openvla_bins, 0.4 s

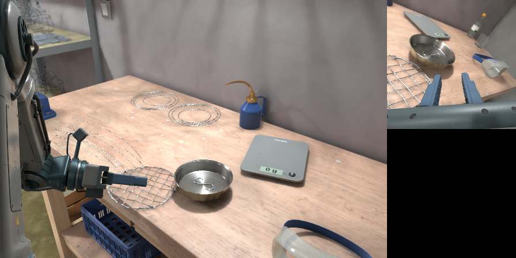R -120 119 735, 96 15 24, 27 -14 -95, 34. Camera 527, -1 -89 -46

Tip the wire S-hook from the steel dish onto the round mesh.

159 129 129 173 135 163 79
